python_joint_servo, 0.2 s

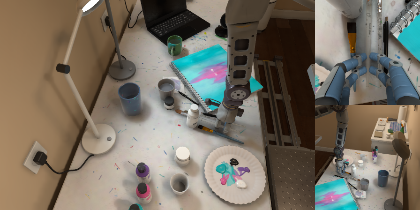R joints -2 60 132 1 -12 104, 567 10 20, 1 0 -100, -23 -97 0, 4, tips 18 -8 147, 18 12 147, -18 10 146, -18 -9 146. Torso joints 528. Base. Camera 724 528 833, 12 -58 -81, -99 -16 -3
arm.servo_j([-0.031, 1.041, 2.296, 0.021, -0.205, 1.816])
arm.gripper.move(0.004)
arm.move_thumb(0.018, -0.008, 0.147)
arm.move_index(0.018, 0.012, 0.147)
arm.move_middle(-0.018, 0.010, 0.146)
arm.move_ring(-0.018, -0.009, 0.146)
torso.move(0.528)
base.move(0.000, 0.000, 0.000)

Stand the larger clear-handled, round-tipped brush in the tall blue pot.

arm.servo_j([-0.028, 0.925, 2.343, 0.010, -0.131, 1.829])
arm.gripper.move(0.000)
arm.move_thumb(0.018, 0.005, 0.141)
arm.move_index(0.018, -0.006, 0.139)
arm.move_middle(-0.018, -0.006, 0.138)
arm.move_ring(-0.018, 0.006, 0.138)
